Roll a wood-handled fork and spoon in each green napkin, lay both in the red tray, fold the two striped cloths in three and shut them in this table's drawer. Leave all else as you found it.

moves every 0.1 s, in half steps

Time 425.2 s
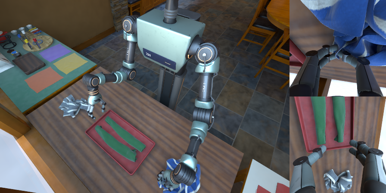C551 R427699374499594466440472425060t500461646i512538647m488538647e472680449 L527731282469595499558519421000t500505641i512492643m488493643e581670353

Lt500490496i500510497m500508498
L502498499t500490495m500508497
Lt500489495i500511496m500509497
L503498500t500488494i500512495
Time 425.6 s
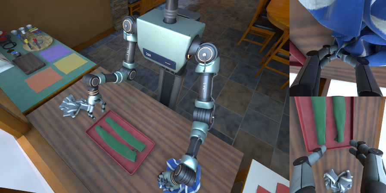C551 R427699374499594466440472425060t500461646i512538647m488538647e472680449 L527731281469595499558519421000t500505641i512493644m488494643e581669352

L503498500
Lm500509496
Lt500488494i500512495m500510496
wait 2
Lt500487493i500513494
hold
L500496503m500510495
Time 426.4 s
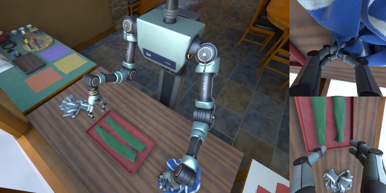C551 R427699374499594466440472425060t500461646i512538647m488538647e472680449 L527732281469595499558519421000t500504642i512493645m488495644e581669352

L498490504
L499484506
L501478507
L502474506
